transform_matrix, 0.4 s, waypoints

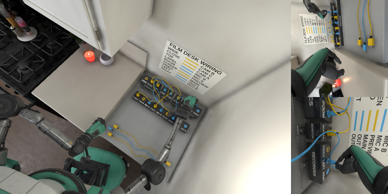R 688 -586 111, 19 -72 -67, 97 26 0, 0, tips 15 38 124, 16 54 126, 6 44 69, -10 40 61, -21 40 55. L 397 -33 135, 61 43 -67, -58 82 0, 10, tips 15 -29 124, 15 -64 126, 6 -44 74, -10 -40 66, -21 -39 59. Base. Camera 285 -280 1028, 36 2 -93, 27 -96 8
right matrix: -0.171 0.966 0.192 0.688 0.649 0.257 -0.717 -0.586 -0.742 0.002 -0.671 0.111; gripper: 0.000; thumb: 0.015 0.038 0.124; index: 0.016 0.054 0.126; middle: 0.006 0.044 0.069; ring: -0.010 0.040 0.061; little: -0.021 0.040 0.055
left matrix: -0.546 -0.576 0.609 0.397 -0.383 0.818 0.430 -0.033 -0.746 0.002 -0.666 0.135; gripper: 0.010; thumb: 0.015 -0.029 0.124; index: 0.015 -0.064 0.126; middle: 0.006 -0.044 0.074; ring: -0.010 -0.040 0.066; little: -0.021 -0.039 0.059
base: 0.000 0.000 0.000

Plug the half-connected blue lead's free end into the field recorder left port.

right matrix: -0.172 0.967 0.190 0.687 0.649 0.256 -0.716 -0.588 -0.741 0.000 -0.671 0.103; thumb: 0.016 0.053 0.120; index: 0.019 0.039 0.120; middle: 0.006 0.044 0.065; ring: -0.010 0.040 0.058; little: -0.021 0.040 0.052
left gripper: 0.009; index: 0.015 -0.065 0.125; ring: -0.010 -0.041 0.065; little: -0.021 -0.040 0.059
